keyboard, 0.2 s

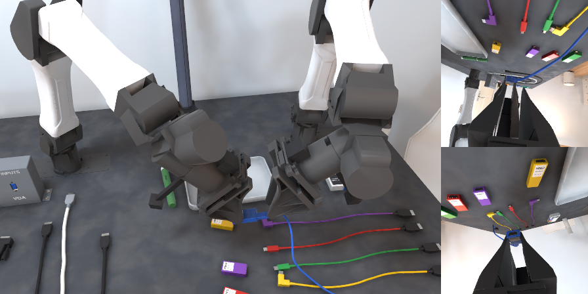R 29 512 433, 74 67 2, 0 -4 100, 21. L 91 485 426, -78 63 -1, 2 1 -100, 28. Camera 615, 0 64 77, 100 0 0

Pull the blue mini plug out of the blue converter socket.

R> x10 L> a6 f12 w2 e1
